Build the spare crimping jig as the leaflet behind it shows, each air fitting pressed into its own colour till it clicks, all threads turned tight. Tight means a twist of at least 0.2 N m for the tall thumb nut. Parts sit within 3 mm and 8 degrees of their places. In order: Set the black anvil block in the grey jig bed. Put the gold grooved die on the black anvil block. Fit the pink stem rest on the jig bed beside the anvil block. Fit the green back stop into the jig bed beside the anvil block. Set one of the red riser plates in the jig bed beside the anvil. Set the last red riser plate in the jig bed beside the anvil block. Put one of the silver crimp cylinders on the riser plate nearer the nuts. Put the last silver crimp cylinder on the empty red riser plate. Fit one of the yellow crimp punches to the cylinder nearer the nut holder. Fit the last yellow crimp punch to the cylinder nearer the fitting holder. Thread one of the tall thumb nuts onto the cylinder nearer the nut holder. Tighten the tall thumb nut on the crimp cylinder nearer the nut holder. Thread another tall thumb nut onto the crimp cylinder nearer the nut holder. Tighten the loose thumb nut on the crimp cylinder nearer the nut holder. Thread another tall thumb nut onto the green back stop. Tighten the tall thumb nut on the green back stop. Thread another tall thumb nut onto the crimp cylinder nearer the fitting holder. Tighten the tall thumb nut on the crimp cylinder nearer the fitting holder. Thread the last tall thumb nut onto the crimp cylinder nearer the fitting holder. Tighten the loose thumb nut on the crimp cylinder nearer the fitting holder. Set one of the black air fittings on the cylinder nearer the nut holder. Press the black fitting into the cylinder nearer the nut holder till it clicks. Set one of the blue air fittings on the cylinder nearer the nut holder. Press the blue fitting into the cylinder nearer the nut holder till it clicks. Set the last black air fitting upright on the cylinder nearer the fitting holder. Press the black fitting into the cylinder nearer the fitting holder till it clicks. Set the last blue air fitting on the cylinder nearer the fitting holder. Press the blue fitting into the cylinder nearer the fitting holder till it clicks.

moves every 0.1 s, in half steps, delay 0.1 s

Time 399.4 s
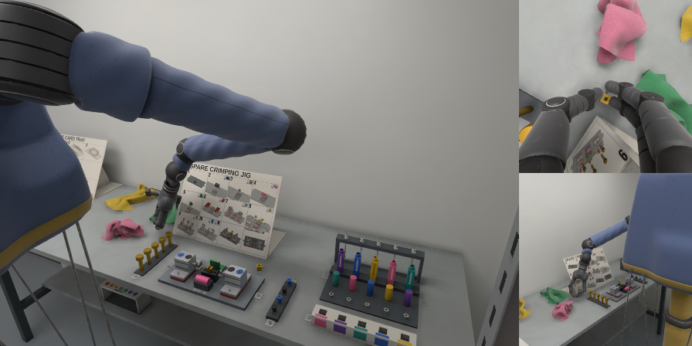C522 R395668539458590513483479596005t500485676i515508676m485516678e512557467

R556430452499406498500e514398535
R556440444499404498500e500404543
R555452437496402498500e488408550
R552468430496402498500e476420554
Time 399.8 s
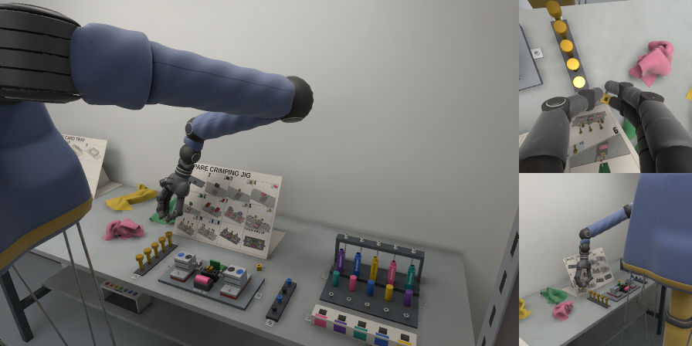C522 R408655528459590486428478565005t500485676i515508676m485516678e516537472

R553480424496402498500e467424558
R553490419496402498500
R554494416498402497500
R554496413498402497500
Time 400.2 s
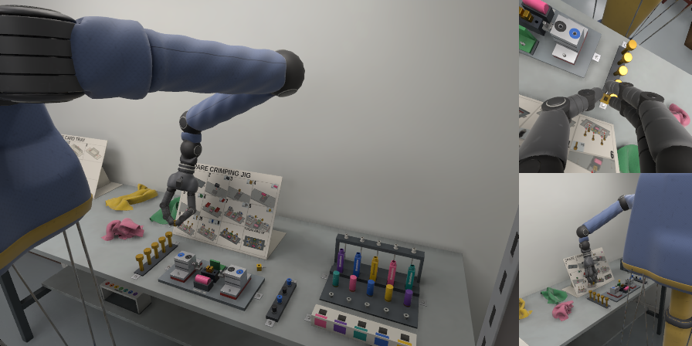C522 R420651511478590462403478504005t500485676i515508676m485516678e512521482

R553496411498402497500e457446549
R551496413498402497500e455452547
R553498411498402497500e461458538
R553504409498402497500e464474532
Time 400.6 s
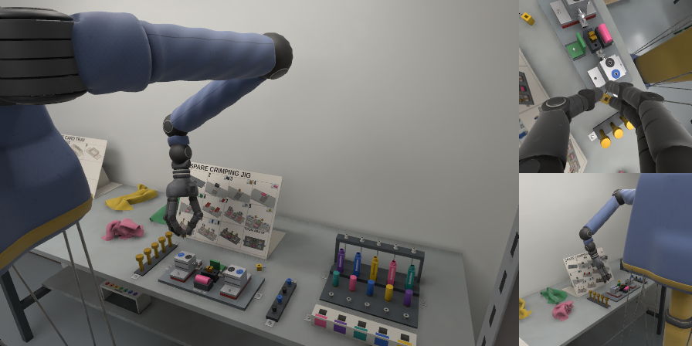C522 R433651493508590457423478440005t500485676i515508676m485516678e504510490

R550512414499404496500e462488532
R544526423499414496500e468508527
R535534438499426498500e473522521
R521542459499454498500e483532513
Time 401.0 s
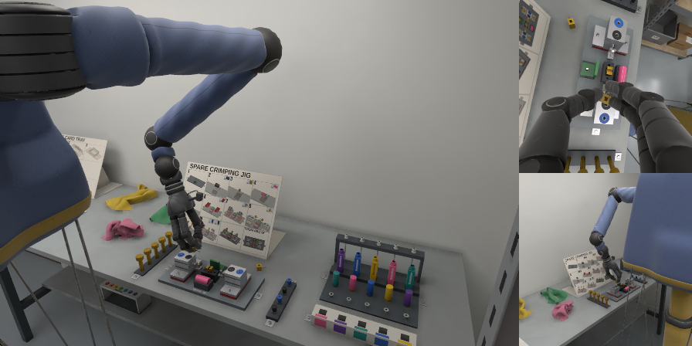C522 R444655477533590470473479406005t500485676i515508676m485516678e498507496

R508532481500478497500e485530509
R501522492e492524503
Re503508498
R497498500500500500500
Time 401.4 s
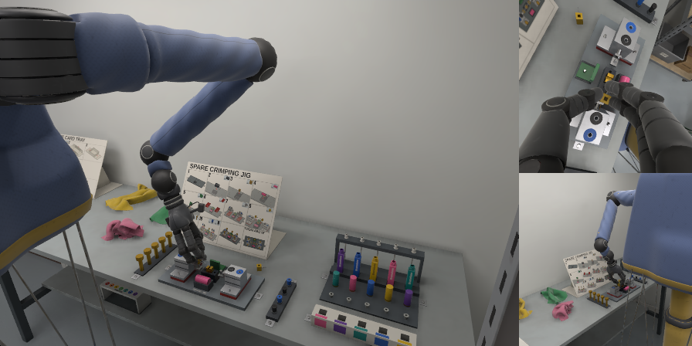C522 R446661473537589476488478403005t500485676i515508676m485516678e494513499

R496498498
hold
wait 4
R498498501497496502500
R500498503494492505500
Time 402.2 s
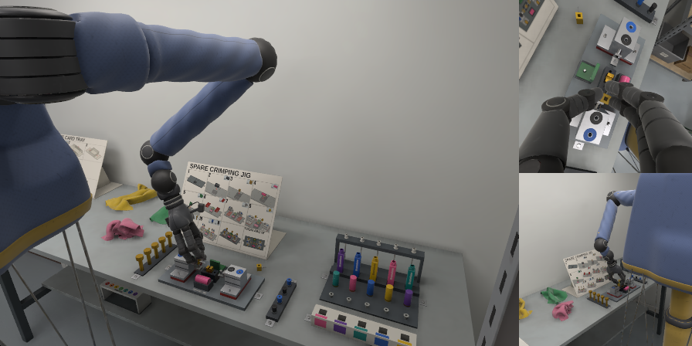C522 R446661473537589475489478403005t500485676i515508676m485516678e494513498

R500500503492492503500
R500500503494494502500
hold
R497498500
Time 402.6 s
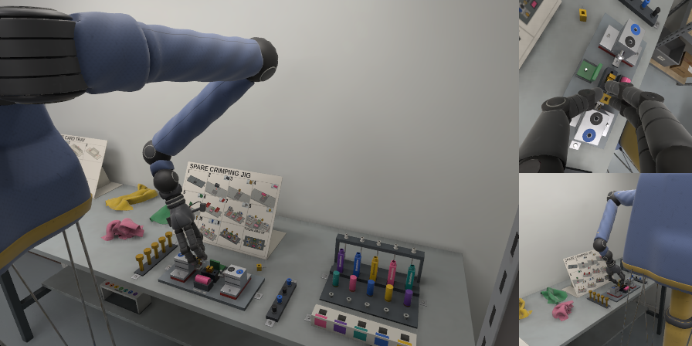C522 R447661474536589473494473404005t500485676i515508676m485516678e495513498

hold
hold
Rt500503499m500494498
hold
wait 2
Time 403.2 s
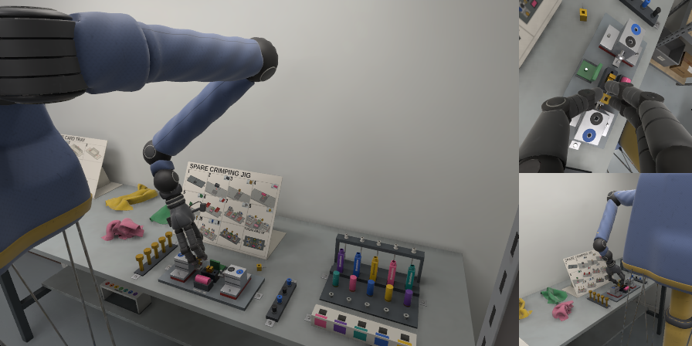C522 R447661474536589473494473404005t500485676i515508676m485516678e495513498

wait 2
R496500498500498500500
R496502498
R498502497
R498502497
R498504497
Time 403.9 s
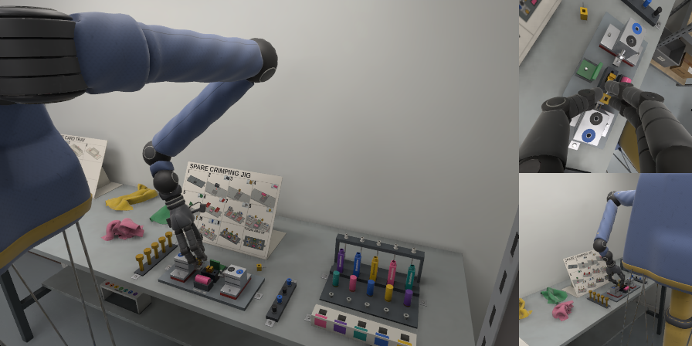C522 R447662474536589473495473404005t500485676i515508676m485516678e495514498

R497504500
R497506500
R497510500
R497510500
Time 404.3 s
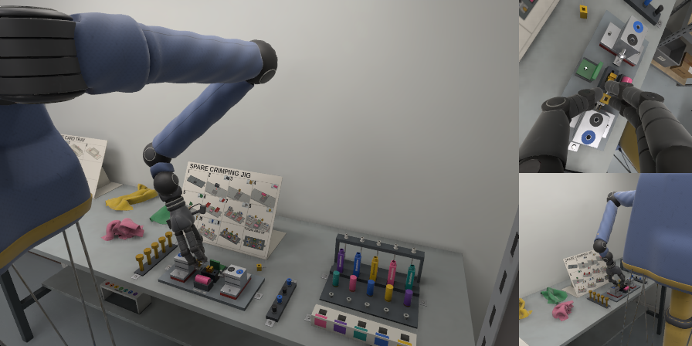C522 R446664474536589473495473404005t500485676i515508676m485516678e494515498

R497508500
R497504500
R499502498
hold
